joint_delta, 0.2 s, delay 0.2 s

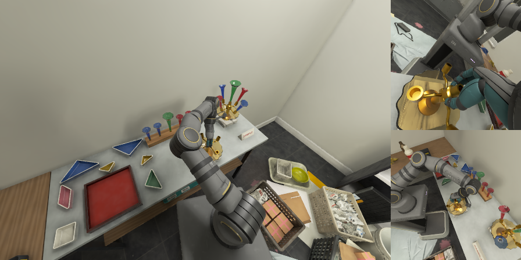R joints -36 69 -72 82 54 111 158, 447 -1 153, 0 0 -100, -94 33 0, 26, tips 11 20 105, 20 59 105, 5 58 105. Torso joints 579. Camera 38 182 768, 63 -16 -76, -21 -98 3

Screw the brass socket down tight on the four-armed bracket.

R447497500506402446331511t501493500i500507500m500507500
